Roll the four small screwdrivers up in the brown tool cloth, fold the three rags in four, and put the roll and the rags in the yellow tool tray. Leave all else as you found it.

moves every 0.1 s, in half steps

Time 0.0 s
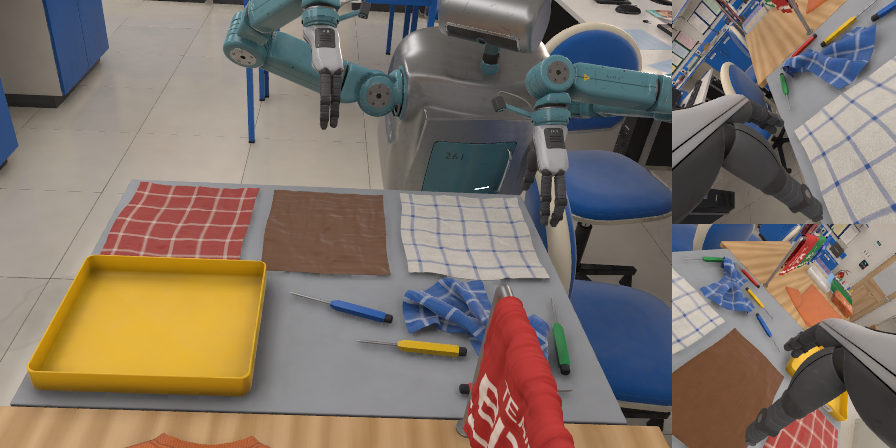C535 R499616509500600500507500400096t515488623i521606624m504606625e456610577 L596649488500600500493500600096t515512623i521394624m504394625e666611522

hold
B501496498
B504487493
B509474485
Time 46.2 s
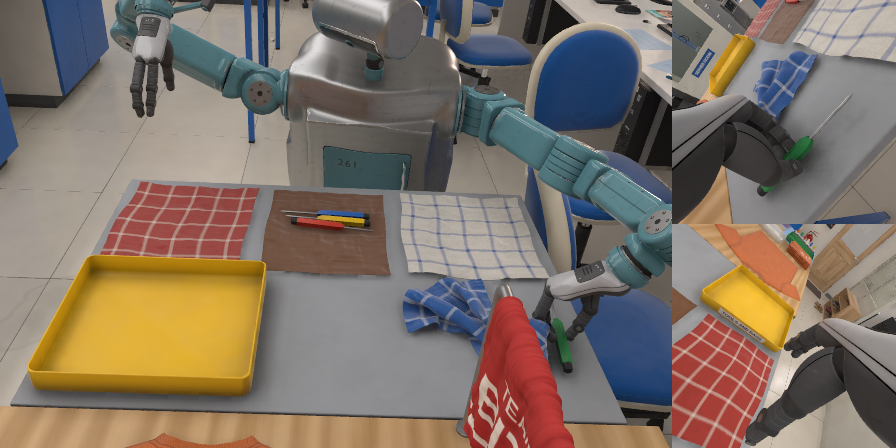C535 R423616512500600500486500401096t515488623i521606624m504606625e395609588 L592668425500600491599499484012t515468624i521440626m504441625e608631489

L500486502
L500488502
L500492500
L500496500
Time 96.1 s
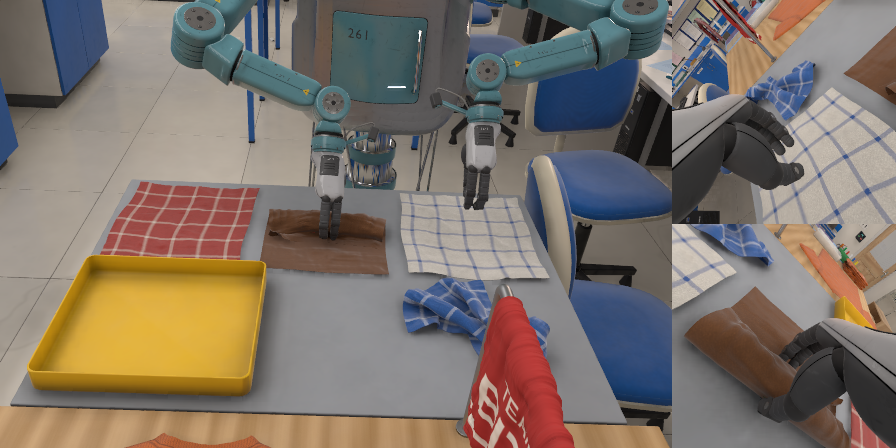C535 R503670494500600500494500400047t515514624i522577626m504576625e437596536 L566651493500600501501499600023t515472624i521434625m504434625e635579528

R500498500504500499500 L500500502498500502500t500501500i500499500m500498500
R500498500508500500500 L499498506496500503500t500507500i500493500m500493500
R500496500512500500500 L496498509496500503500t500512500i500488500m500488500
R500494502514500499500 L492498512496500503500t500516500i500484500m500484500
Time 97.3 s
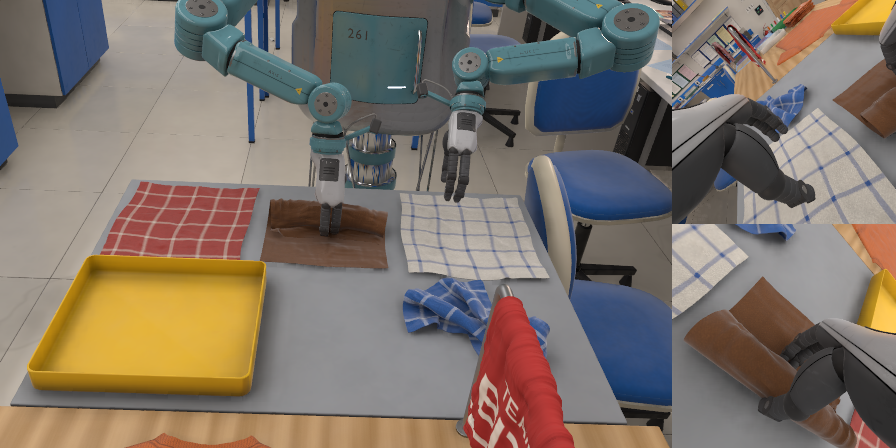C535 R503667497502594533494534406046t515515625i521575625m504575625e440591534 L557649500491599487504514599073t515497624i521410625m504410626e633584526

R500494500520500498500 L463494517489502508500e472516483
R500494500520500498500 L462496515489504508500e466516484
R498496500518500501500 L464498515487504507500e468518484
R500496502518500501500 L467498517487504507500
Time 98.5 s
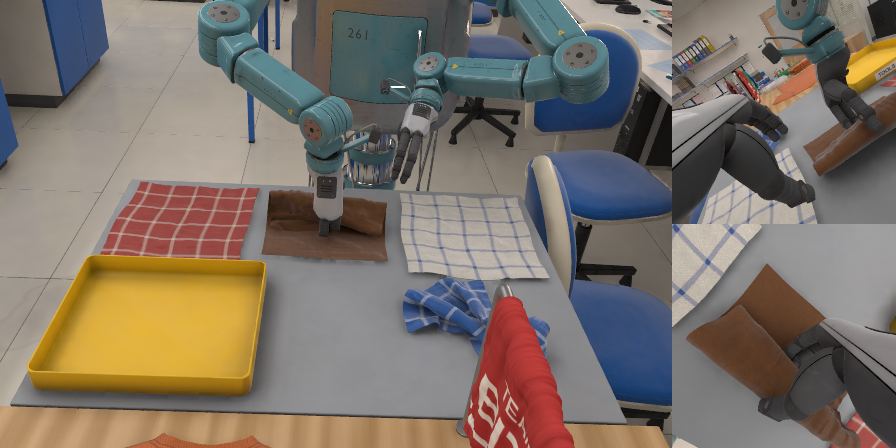C535 R503664498505569572496572431046t515515625i521575625m504575625e450592531 L532647508474590465506538592073t515497624i521410625m504410626e612598519

R500500500518500501500 L465502507494502503500
R500498500516500499500 L469502506494502503500
R500498500514500499500 L472502503
R500500500512500500500 L478502502498500500500
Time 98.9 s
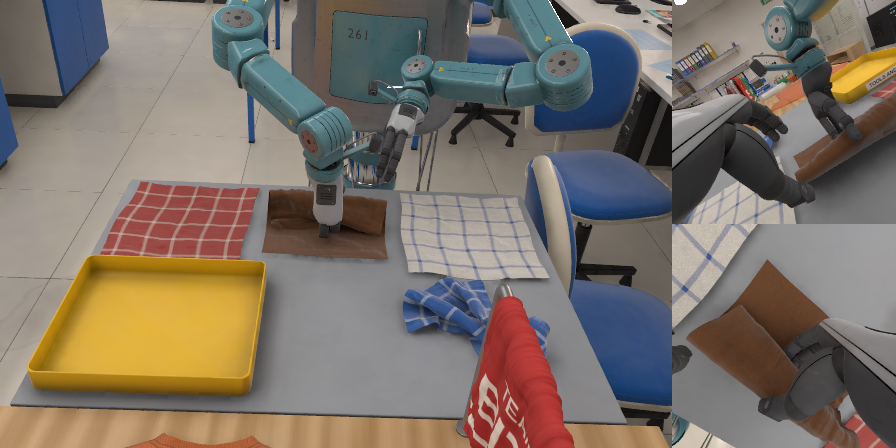C535 R503663499505560580496580440046t515515625i521575625m504575625e457594530 L526648509472588462506541591073t515497624i521410625m504410626e605601518

R500500500508500498500 L484500501498500500500
R500500500506500499500 L488500502
L494500501
hold
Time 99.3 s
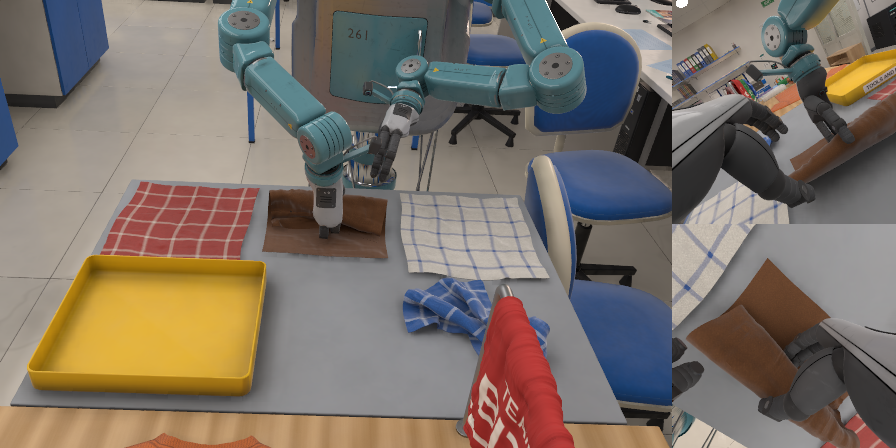C535 R503663499505557582496582443046t515515625i521575625m504575625e460595530 L524648509472588461506542591073t515497624i521410625m504410626e603602518

hold
L497504496
L494510491
L491516487
L489518486e489502498
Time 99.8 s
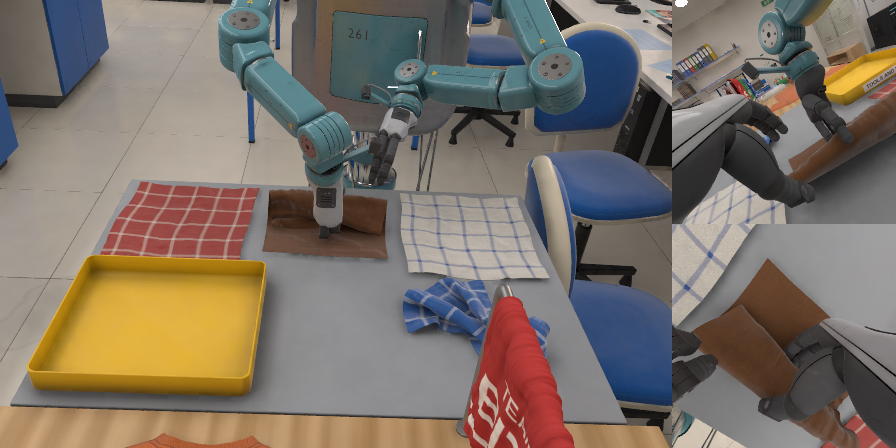C535 R503664499505557582496582443046t515515625i521575625m504575625e460595530 L523649508472588461506542591073t515497624i521410625m504410626e602603518

L487522486e487502498
L487526484
L487526484
L487528484
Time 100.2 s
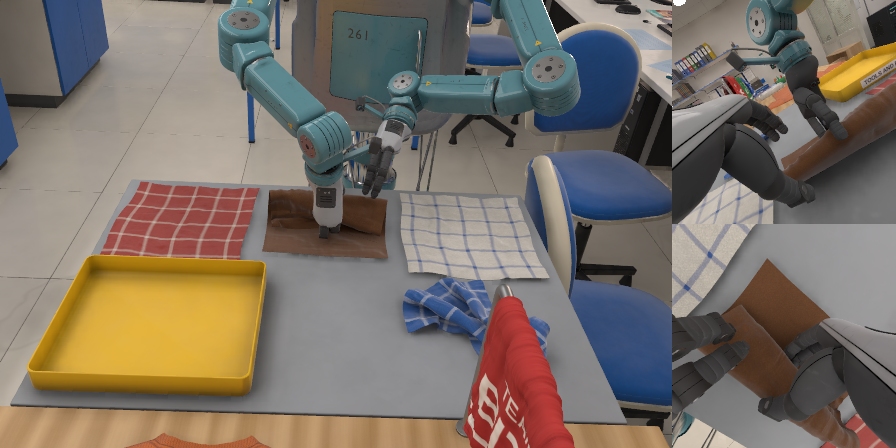C535 R503663499505557582496582443046t515515625i521575625m504575625e460595530 L520655504472588461506542591073t515497624i521410625m504410626e600604518

L487526484
L487526484
L490526488e486508503
L490526490e486506501
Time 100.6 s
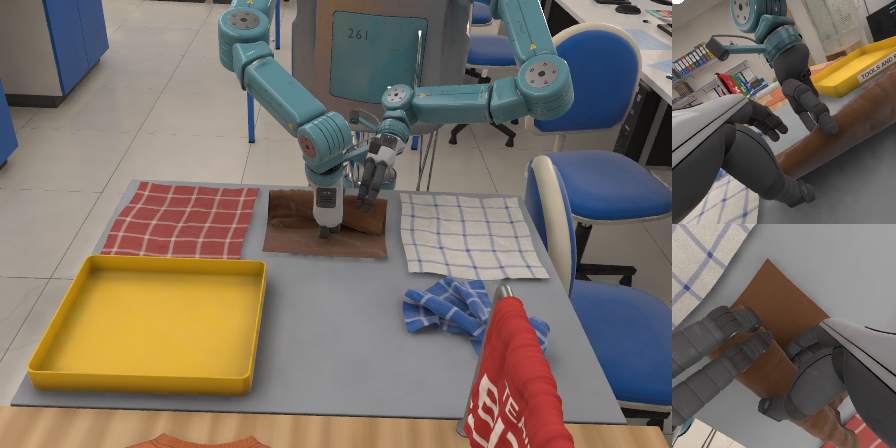C535 R503663499505557582496582443046t515515625i521575625m504575625e460595530 L517661501472588461506542591073t515497624i521410625m504410626e598607519

L490522492
L493518493
L495512495
L497508496
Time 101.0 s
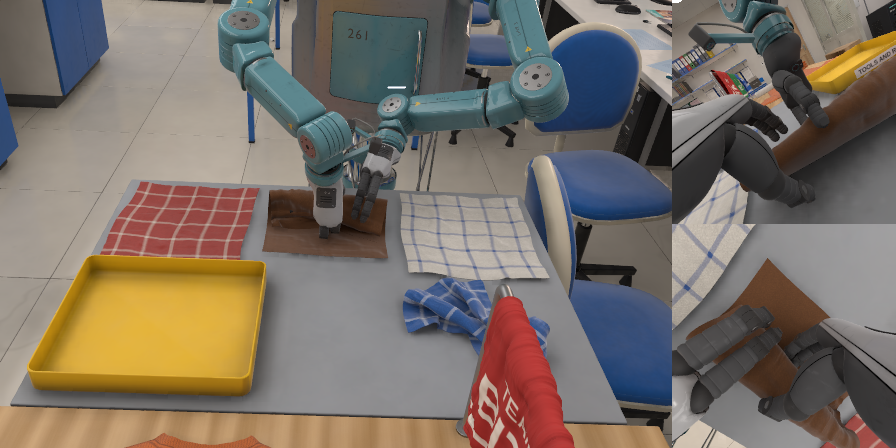C535 R503663499505557582496582443046t515515625i521575625m504575625e460595529 L516665499472588461506542591073t515497624i521410625m504410626e596608519

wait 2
L500500500
hold
Lt500498500i500504500m500503500
Lt500495500i500506500m500505500
Li500506500m500505500
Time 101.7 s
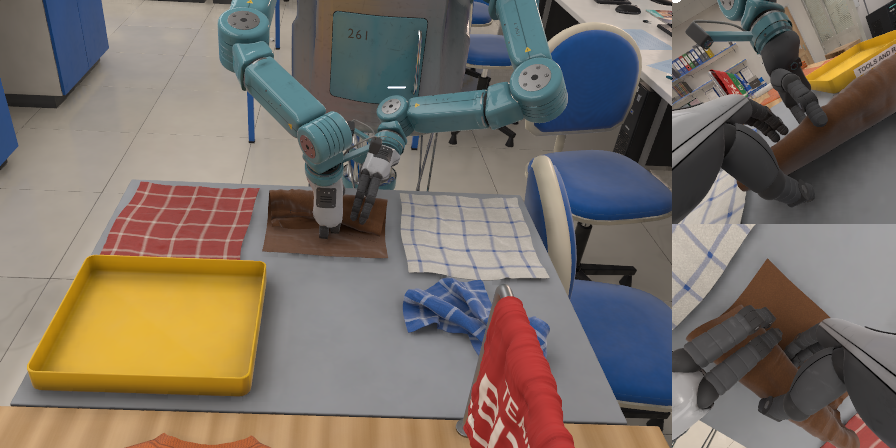C535 R503663499505557582496582443046t515515625i521575625m504575625e460595529 L515665499471588461506542591068t515495624i521413625m504412626e596608519

Lt500496500i500506500m500505500
Lt500496500i500506500m500505500
Lt500496500i500505500m500505500
Lt500496500i500505500m500505500
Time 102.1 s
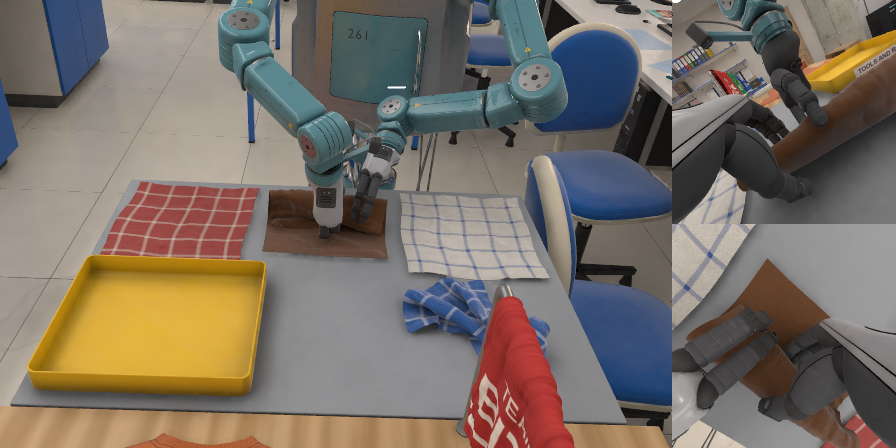C535 R503664499505557582496582443046t515515625i521575625m504575625e460595529 L515665499472588461506542591057t515491624i521420625m504418626e596608519

Lt500496500i500505500m500505500
Lt500496500i500505500m500506500
Lt500496500i500505500m500506500
Lt500496500i500504500m500506500
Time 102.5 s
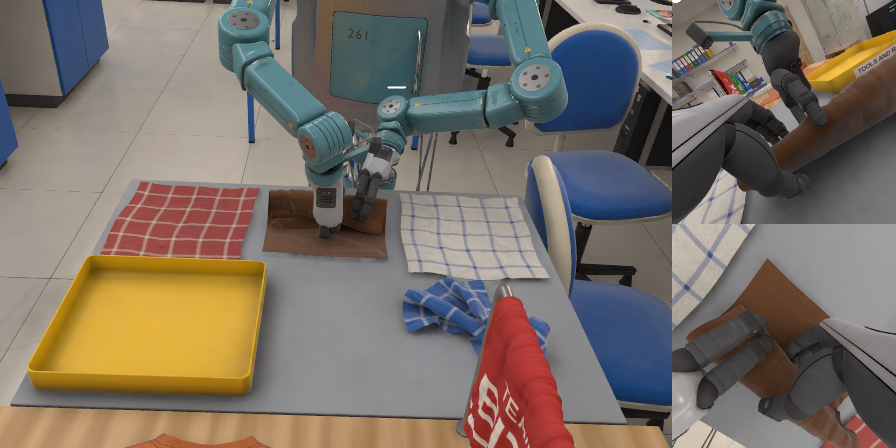C535 R503663499505557582496582443046t515515625i521575625m504575625e460595529 L515665499472588461506542591045t515486624i521426625m504425626e596608519

Lt500495500i500504500m500506500
Lt500495500i500504500m500506500
Lt500495500i500504500m500506500
Lt500495500i500504500m500506500
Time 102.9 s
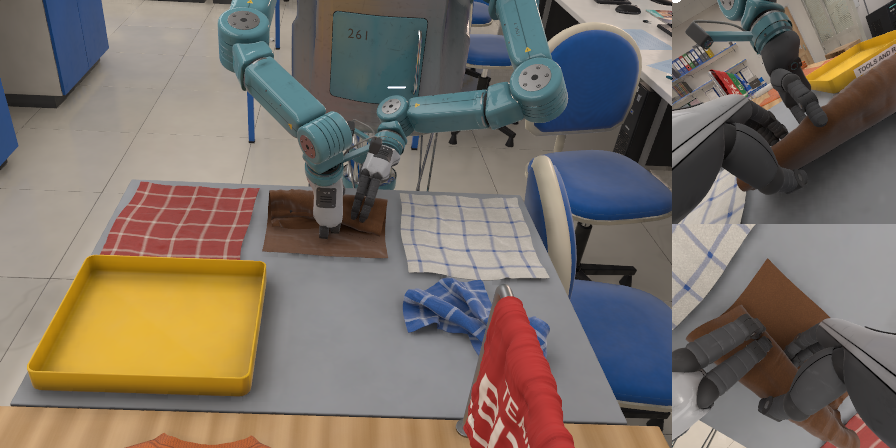C535 R503663499505557582496582443046t515515625i521575625m504575625e460595529 L515665499472588461506542591034t515481625i521431625m504432626e596608519

Lt500495500i500504500m500506500
Lt500495500i500504500m500506500
Lt500495500i500504500m500506499
Lt500495500i500505500m500506499
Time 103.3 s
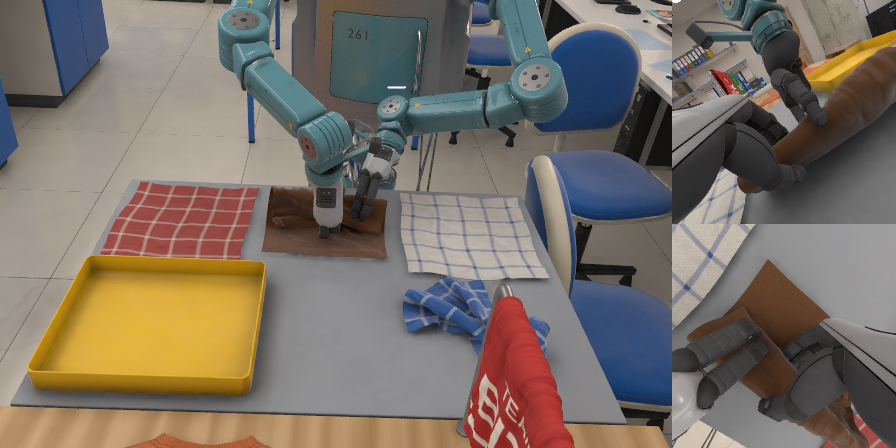C535 R503664499505557582496582443046t515515625i521575625m504575625e460595529 L515665499472588461506542591021t515474625i521436625m504440626e596608519

Lt500494500i500505500m500506500
Lt500494500i500505500m500505500
Rt501515498 Lt500494500i500506500m500505500
Lt500493500i500506500m500506500
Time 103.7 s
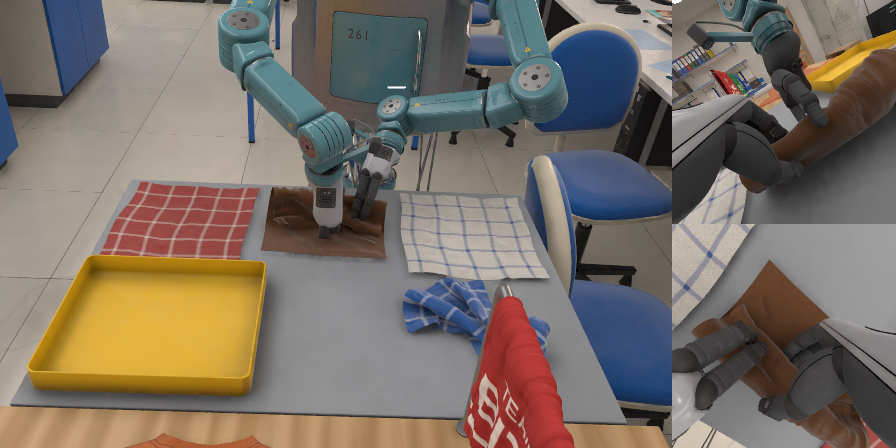C535 R503664499505557582496582443045t515515624i521576625m504576626e460595530 L515665499471588461506542590013t515471625i521440626m504445626e596608519

Lt500496499i500503499m500507499
Lt500494498i500505498m500503498
Lt501487497i500508498m501505497
Lt501482496i499511497m501506497
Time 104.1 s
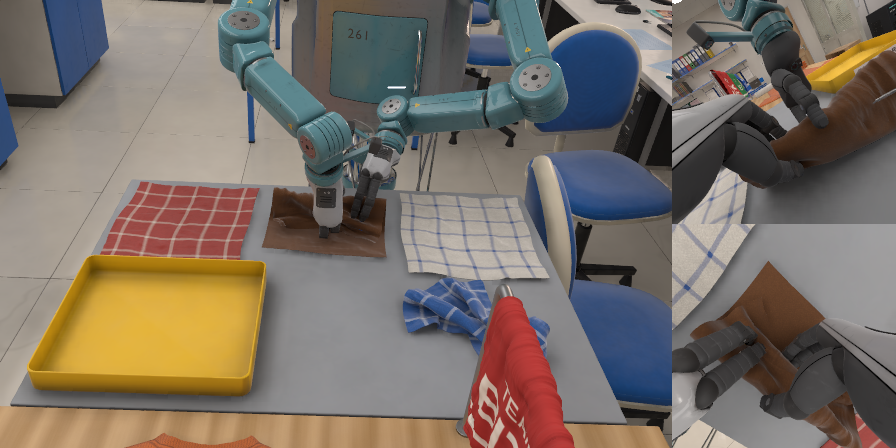C535 R503664499505557582496582443033t516524624i521571625m504572625e460595529 L515665499472588461506542590010t515470625i521443626m504447626e596608519

Rt500509498i500492499m500495499 Lt502481495i499512496m501507497
Ri500492499
Rt501508499i500492499m500496500
Ri500492499
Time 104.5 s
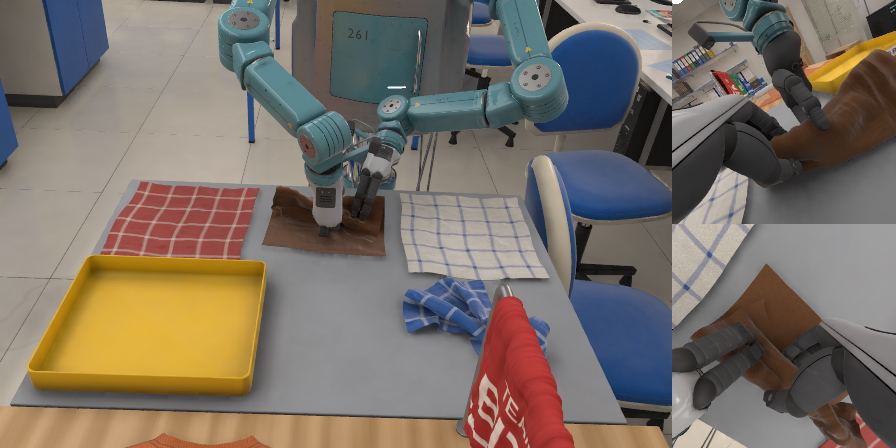C535 R503663499505557582496582443028t515526623i521568625m504569624e460595529 L516665499471587461506542590009t514469625i521443626m504447626e596608519

Rt501509498m501496499
Rt501510498i500491498m501495499
Rt501511498
hold
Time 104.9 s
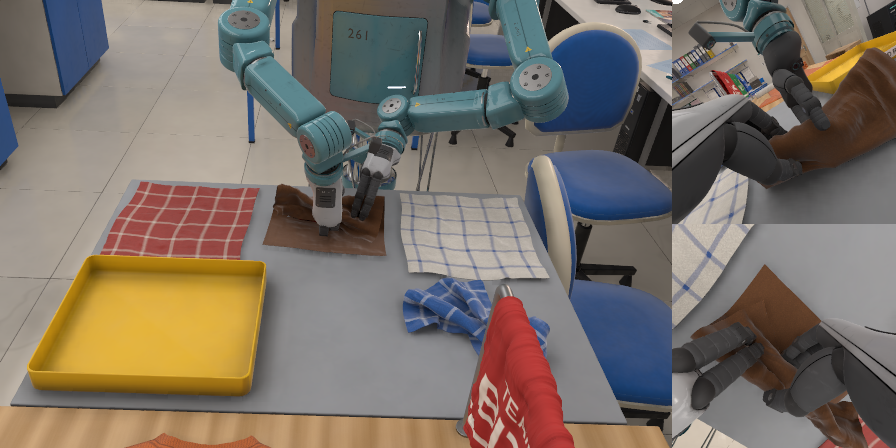C535 R503663499505557582496582443026t515526624i520567625m504567624e460595529 L516665499471587461506542590008t514468625i521443626m504447626e596608519

hold
Ri500492498
hold
Rm500496499
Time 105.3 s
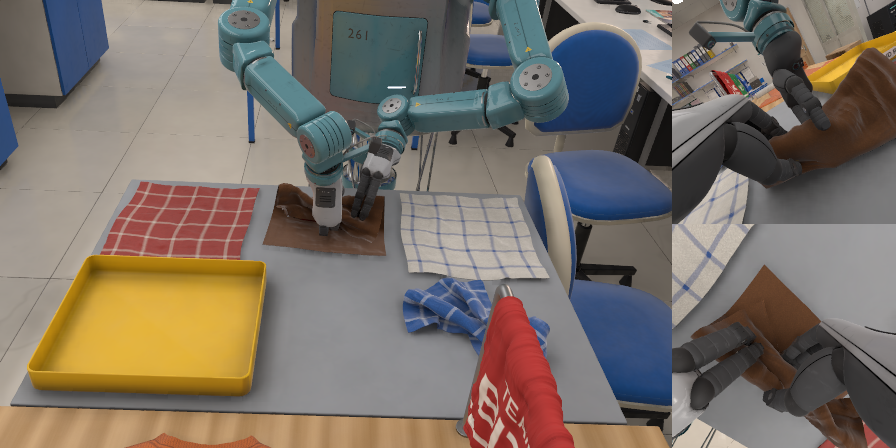C535 R503663499505557582496582443026t515526624i520566625m505567624e460595529 L516664499471587461506542590008t513468625i521443626m504447626e596608519

Rt501512497
hold
hold
hold
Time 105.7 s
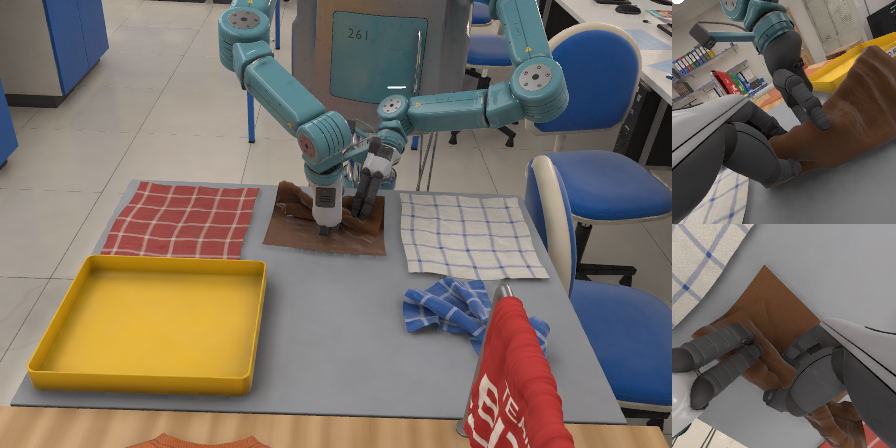C535 R503663499505557582496582443025t515526624i520566625m504566624e460595529 L516664499471587461506542590009t513468625i521443626m504447626e596608519

hold
hold
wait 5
Rt501510498m500497500
Rt500504499i501499499m500502500
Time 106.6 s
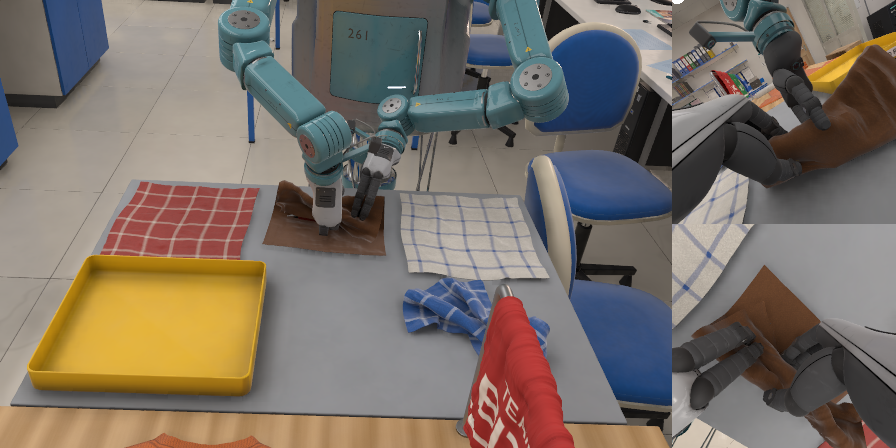C535 R503663499505557582496582443025t515526624i520566625m504566624e460595529 L516664499471587461506542590009t513468625i521443626m504447626e596608519

R502500502t500493501i501509501m500510501
R504500499t500488501i501514501m500513501
Rt500487500i500512500m500511500
R501498496t500492500i500508499m500506500
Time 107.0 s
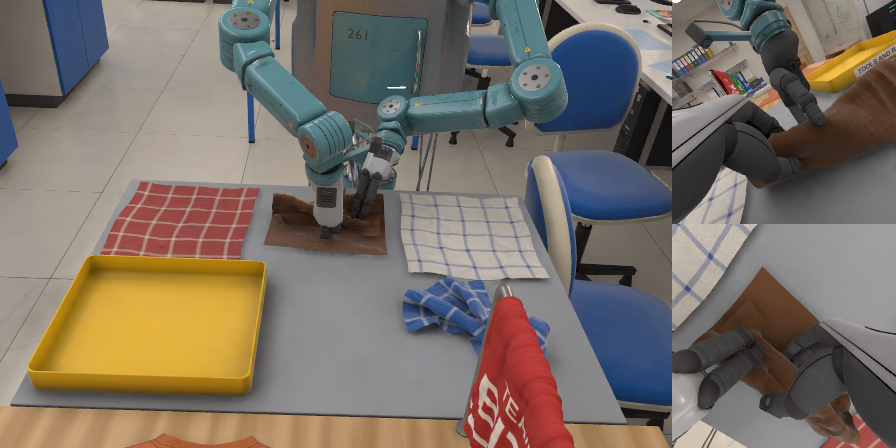C535 R503663499505557582496582443048t515516625i521579626m504578625e460595529 L515665499471588461506542591002t514465624i521444626m505451624e596608519

R499498496t500497500m500502500
R499498494i500499500
R498498492
R500496490 Lt502489497i499509497m500502499
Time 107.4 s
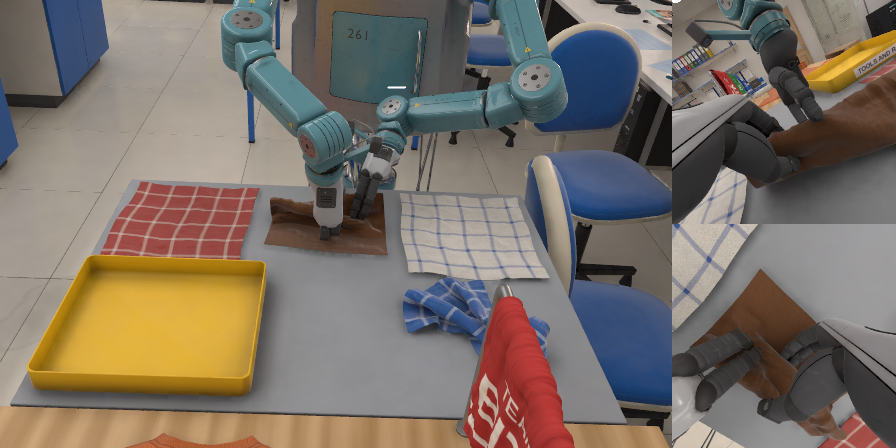C535 R503663497505557582497582443053t515513624i521581625m504580625e461594529 L515665499472588461506542591001t514464624i521444626m505452624e596608519

R500494488498500500500 Lt502493498i499506498m500501500
R497492486494500501500 Lt501494498m499500500
R497488482492500500500
R494484481490500500500
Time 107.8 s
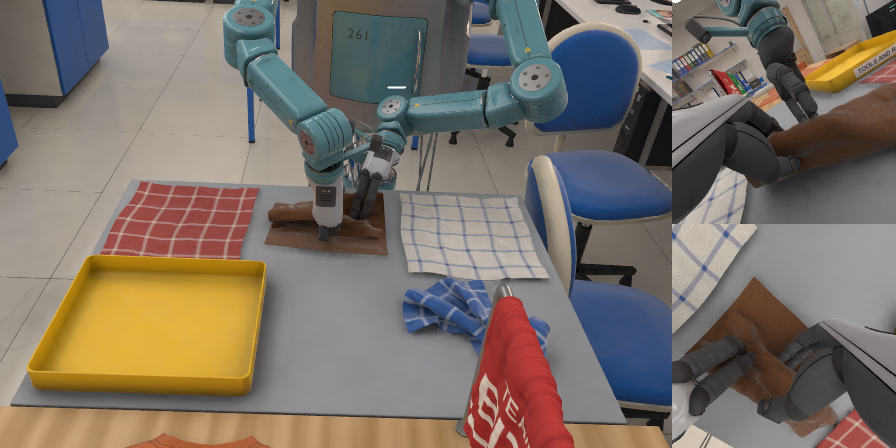C535 R503661494505560580496580440053t515513625i521581625m504580625e462593529 L515665499472588461506542591001t514464624i521444626m504452624e596608519

R489478484486500501500
R485474487484500501500 Lm501500500
R482470489482500501500
R480468492480500502500e450468504 Lt502493498
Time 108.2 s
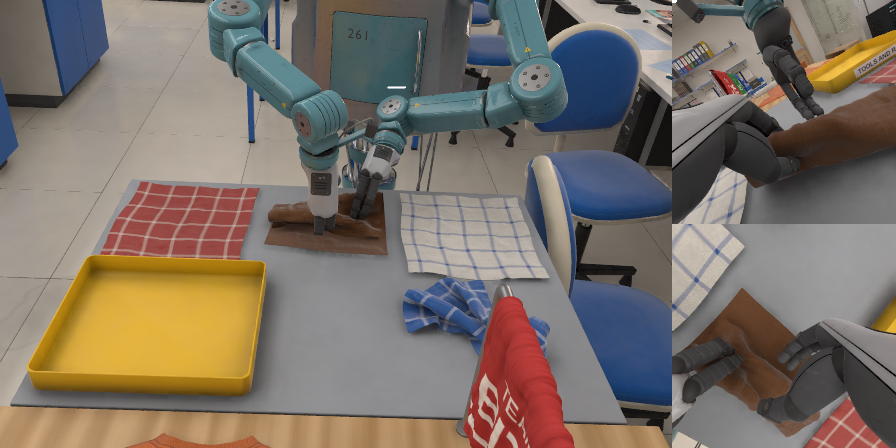C535 R500656491504569572496572431053t515513625i521580625m504580625e454589529 L515665499471588461506542591001t514464624i521444626m504451624e596608519

R479472496480500502500 Li500507498m500501500
R477476496482500501500
R477480496482500501500
R477482498482500501500 Lt501492498
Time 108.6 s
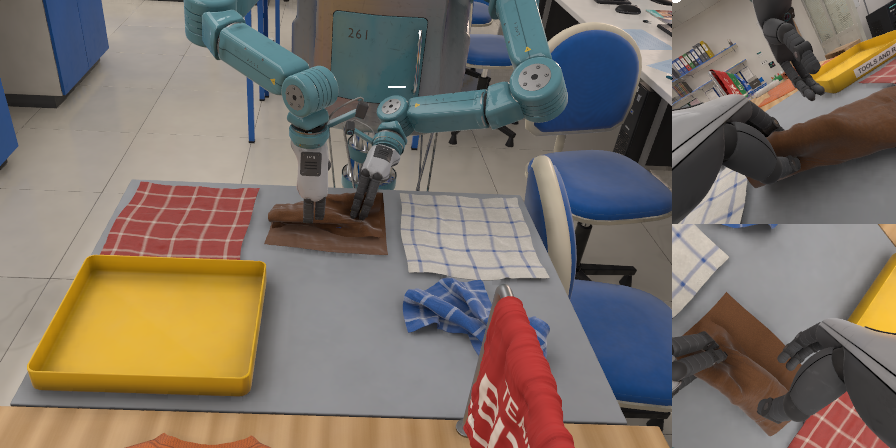C535 R495651489504579561495561421053t515513625i521580625m504580625e444583530 L515665499471588461506542591001t515464624i522444626m504452625e596608519

R477484498482500501500 Lm500501499
R477486498482500501500
R477488498482500501500 Lt502491497i499508497
R475488499480500500500
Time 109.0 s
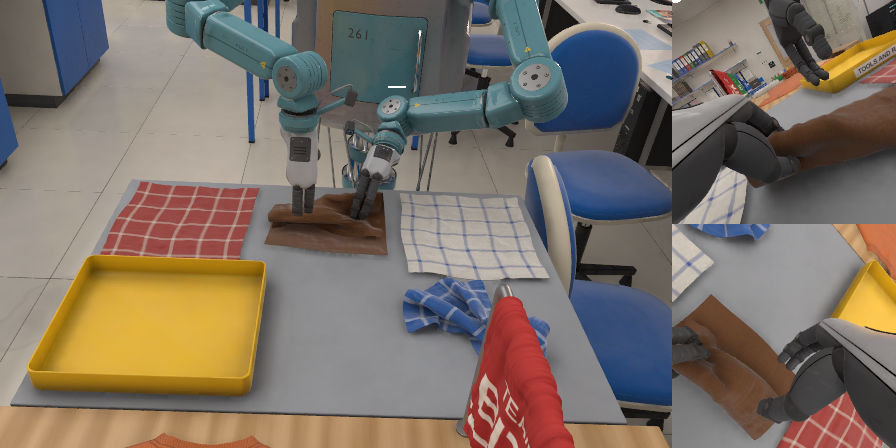C535 R490648488503587550495550414053t515513625i521580625m504580625e436581533 L515665499471588461506542591000t514464624i521444626m504452624e596608519

R476490501482500501500
R480492500484500501500
R484496499486500501500
R486498501490500500500
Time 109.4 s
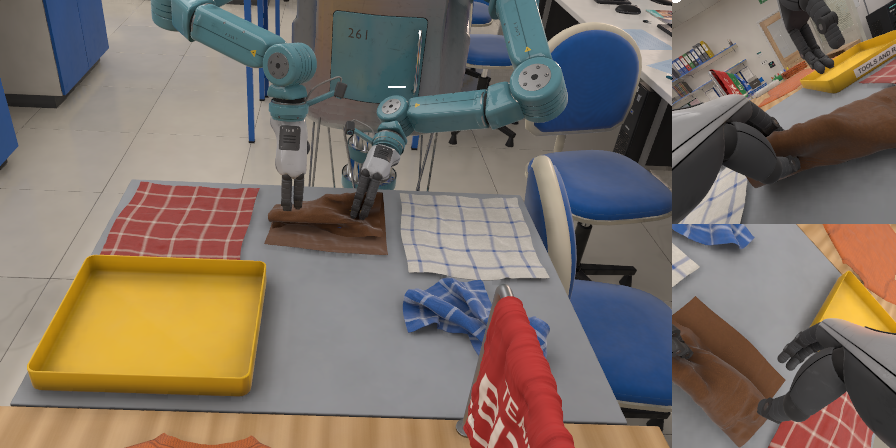C535 R486646488502592538495538408053t515513625i521580625m504580625e429579537 L515665499471588461506542591000t515463624i521445626m504452624e596608519

R488500502492500502500
R492500502494500501500
hold
hold
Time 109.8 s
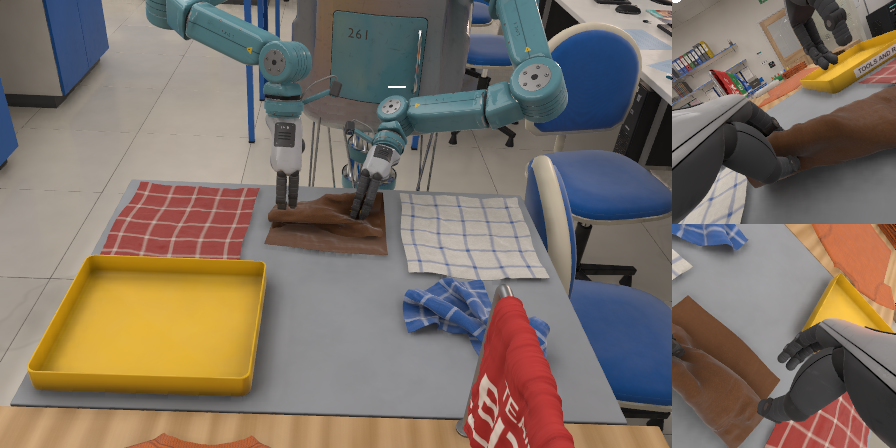C535 R484646488502594534494534406053t515513625i521580625m504580625e426579538 L515665499472588461506542591000t515463624i521445626m504452624e596608519

R500500500
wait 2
Lt501496499i500502499m500495501
L500500502t501506500i500493499m500486501
L501500504t501512501i500487500m500481501
L499500506t500513501i500486500
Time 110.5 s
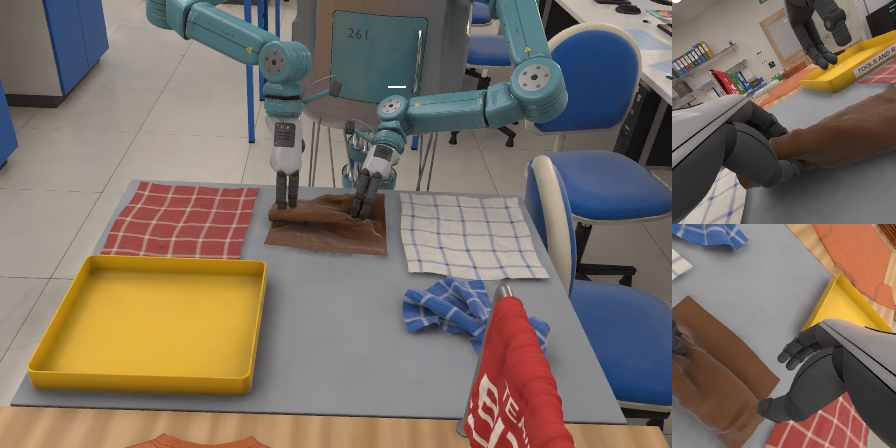C535 R484646488502594534494534406053t515513625i521580625m504580625e426579538 L515665500472588461506542591020t515471624i521435625m504436625e596608519

L499500506i500492500m500491500
L499500506m500496500
L502500508t500501500
L502500508
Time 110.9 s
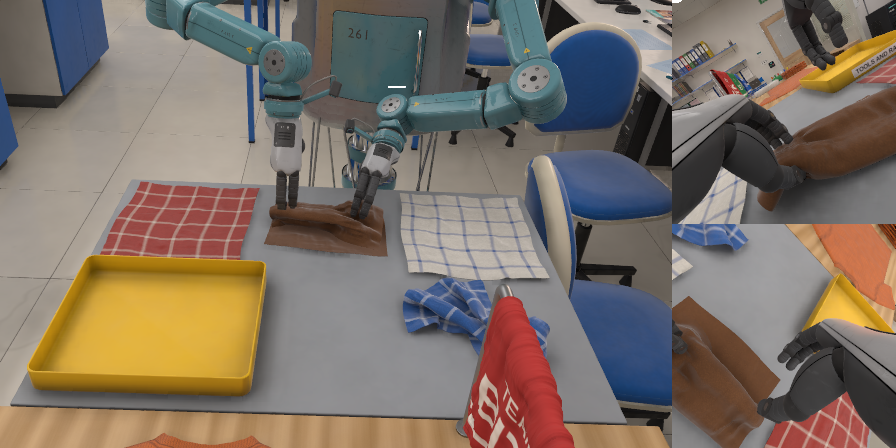C535 R484646488502594534494534406053t515513625i521580625m504580625e426579538 L515665501471588461506542591031t515477625i521430625m504431625e595609520

hold
hold
hold
R496502509496502501500t500506500i500494500m500494500e491492506 L501496504
R489504518492502502500t500511500i500489500m500489500 L502490508502498500500
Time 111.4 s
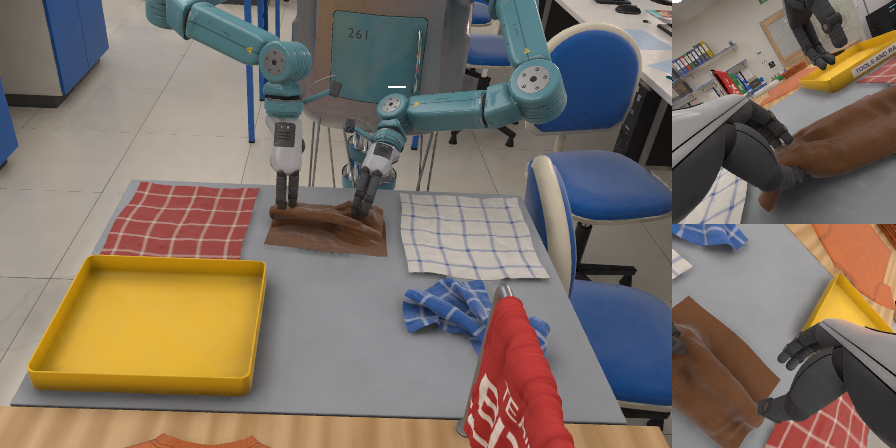C535 R484647488502594533494533406050t515514625i521579625m504579625e426579539 L516665502471588461506542591031t515477625i521430625m504430625e595609520

R485506527490502500500t500503500i500498500m500499500 L504486511504498497500
R482508534488502500500t500508499i500496500m500498500 L507484513505498495500
R483510538484502501500t500503500i500496500m500496500 L509484513507498495500
R485512540484502501500t500504500m500495500 L508482511509498494500
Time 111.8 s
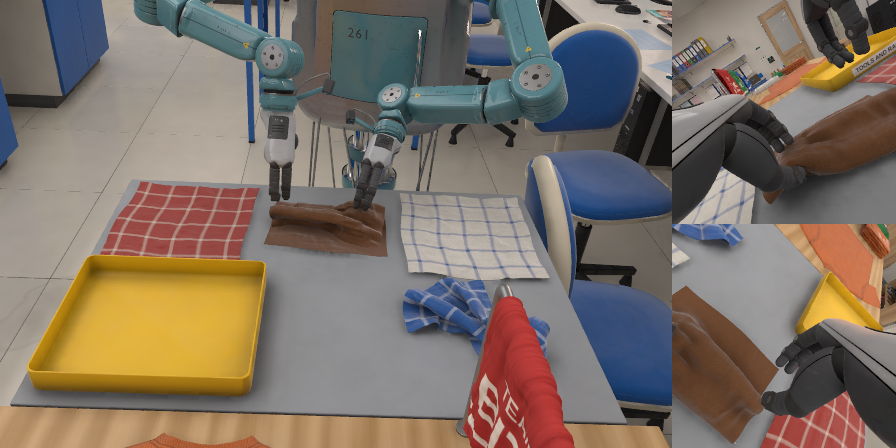C535 R480648495502597524493524403034t515523624i521572625m504573625e419579544 L517662504474590464506538592031t515477625i521430625m504430625e596608519

R487516539484500501500t500499500i500499500m500499500 L509482506511498494500e504482489
R490516534486500503500t500506499i500496499m500499499 L513486504513498491500
R496516531486500503500t500501500i500499500m500498500 L514486499512498490500
R497518529486500501500t500503500i500498500m500498500 L514486499514498489500
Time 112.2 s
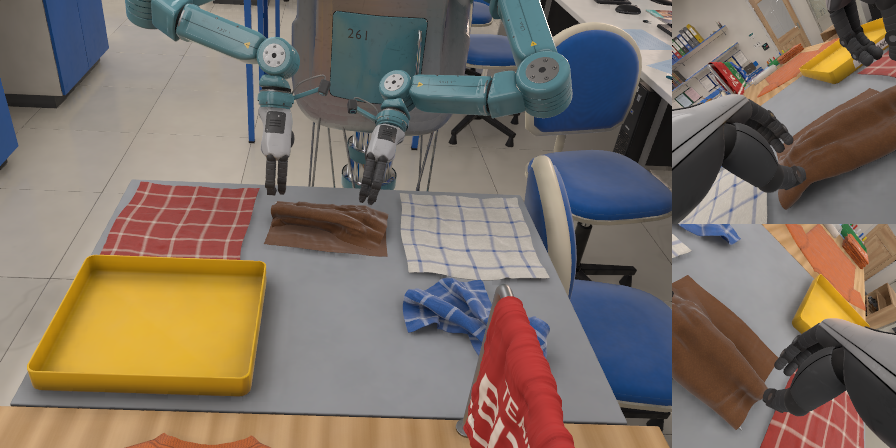C535 R478651502501599513492513401028t515526624i521568625m504570625e414582549 L520658506480594472506530595031t515477625i521430625m504430625e597604517

R497518527486500501500t501507498i500495499m500497499 L514486499518498486500
R497518525488500500500t500499500i500501500m499500500 L514488499520500486500
R496518523488500502500e494512511 L514490497520500486500
R498518519490500502500m500501501 L514492497518498486500
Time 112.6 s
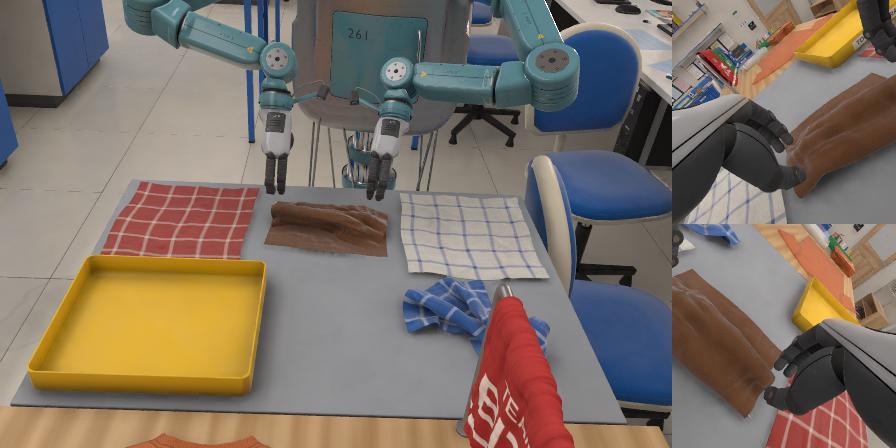C535 R477655507500600503492503400026t515527624i521568625m504569625e412586552 L523656506490598485508516598031t515477625i521430625m504430625e599600516

R499516515492500502500 L512494498516498487500
R500514510494500499500 L510496498514500487500
R499510506494500499500 L508496498511500492500
R499508504 L506498499507500495500
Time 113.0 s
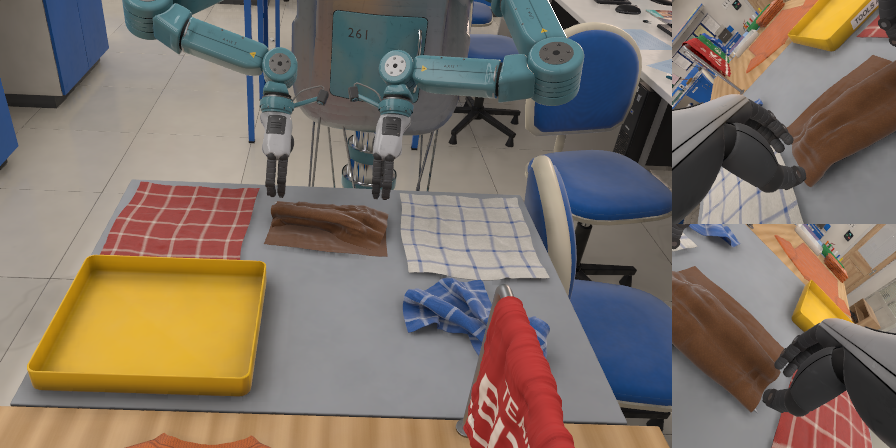C535 R477658509500600497492497400029t515525624i521569625m504569625e411589554 L526655506498600495508505600031t515477625i521430625m504430625e599597515

L502498500
hold
hold
hold
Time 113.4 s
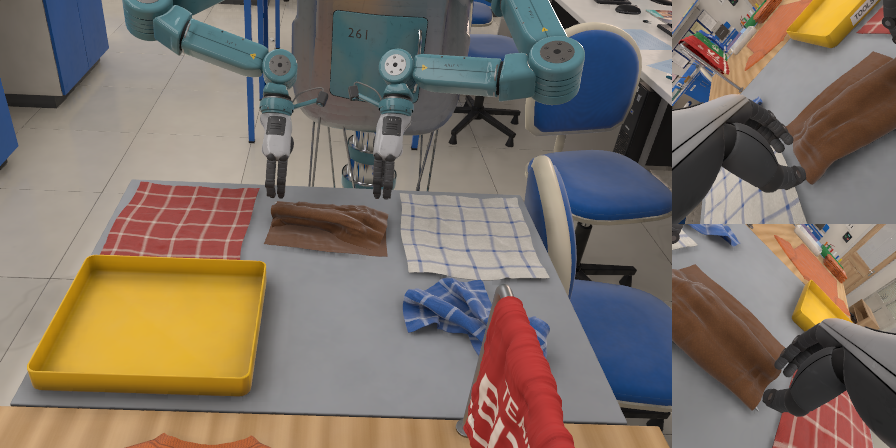C535 R477659510500600497492497400029t515525624i521569625m504569625e411589554 L526655506500600497508503600031t515477625i521430625m504430625e599597515

R501496496500494500500t500501500m500499500 L499500496500506500500t500498500e503490495
R500494492500486500500t500505499i500498499m500498499 L500498492500514500500t501494499i500502500m500501500
R500492490498478500500t500502500i500499500m500498500 L502496487498520500500t500497500i500501500m500502500
R500490488498474500500t500502500m500499500 L501496485498524500500t500498500m500501500
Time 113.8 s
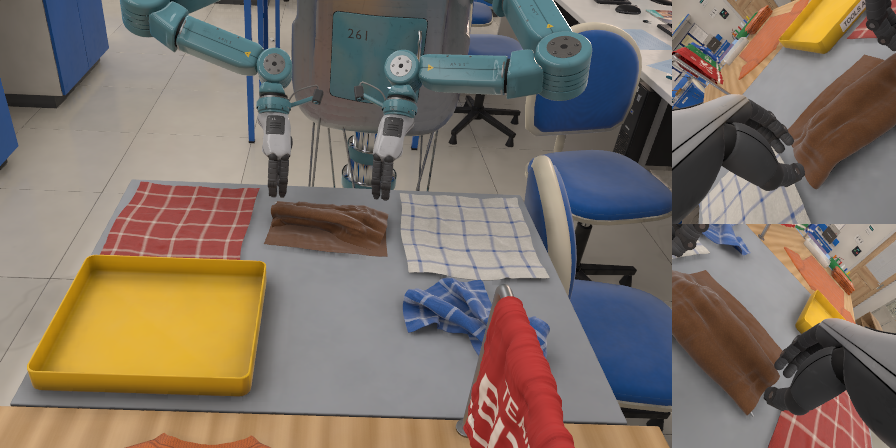C535 R477657508500600496504496400025t515528624i521568625m504567625e410588555 L526654504499600496519504598026t515473624i521432625m504432625e601595514

R499490486500470500500t501505499i500497500m500498500 L499496484500530500500t500494499i500503500m500502500
R499490484500468500500t500499500i500499500m500499500e487472509 L498498480500534500500t500499500i500499500m500501500
R501492482500466500500t500501500i500499500m500499500e489472506 L500498480498534500500t500496499i500502500m500502500
R501494482500466498500t500497501i500501501m500501500e493476505 L500498480498534500500t500503500i500501500m500501500
